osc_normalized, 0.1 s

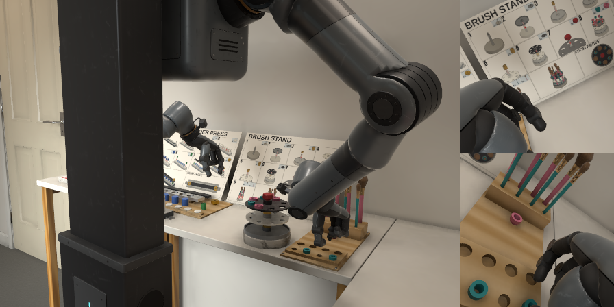R 376 -220 855, 4 -1 -100, 98 -18 4, 15, tips 18 24 107, 26 68 109, 6 44 75, -13 40 66. L 417 209 976, 0 -26 -97, -99 -10 2, 20, tips 17 -21 123, 26 -71 124, 6 -44 75, -13 -40 67. Base. Camera -528 -605 1250, 77 61 -17, 62 -78 1

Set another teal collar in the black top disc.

[0.001, -0.042, -0.017, 0.000, -0.001, 0.023, 0.68, 0.000, 0.000, 0.000, 0.000, 0.000, 0.000, 0.000, 0.000, 0.000, 0.000, 0.000, 0.000, 0.000, 0.000, 0.000, 0.000, 0.000, 0.000, 0.58, 0.000, 0.000, 0.000, 0.000, 0.000, 0.000, 0.000, 0.000, 0.000, 0.000, 0.000, 0.000, 0.000, 0.000, 0.000]
